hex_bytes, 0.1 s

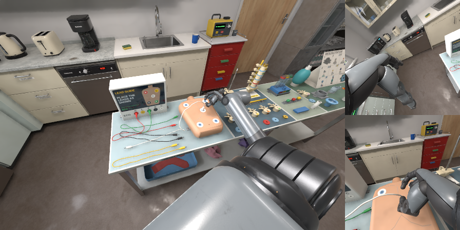R 208 515 584, -66 74 13, 21 2 98, 9, tips 15 28 107, 25 64 109, 6 43 68, -13 41 61. L -514 63 130, 0 100 0, 58 0 -81, 96, tips 17 13 122, 29 -106 123, 6 -107 125, -18 -107 121. Base. Head -36 47. Camera 661, 0 74 68, 100 0 0

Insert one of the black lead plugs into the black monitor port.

8C87B378C7A378E77DE8580C7FC8008008008008008038118027FF80C800800800800800800000800800800800800800800800800800800800800800800800800
